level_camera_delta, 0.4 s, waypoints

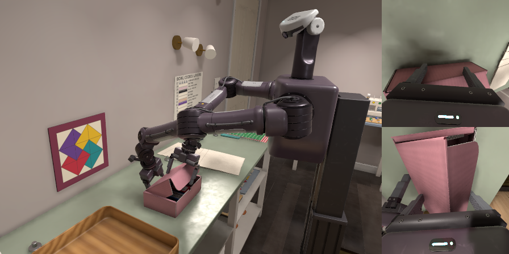R -28 578 1015, -27 95 -16, 88 17 -45, 110. L -138 638 1054, 19 92 35, 42 -39 82, 90. Base. Camera 1517, 1 32 95, 100 -4 0

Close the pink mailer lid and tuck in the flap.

R503452498499502490500 L496501497500499500500 B500500500
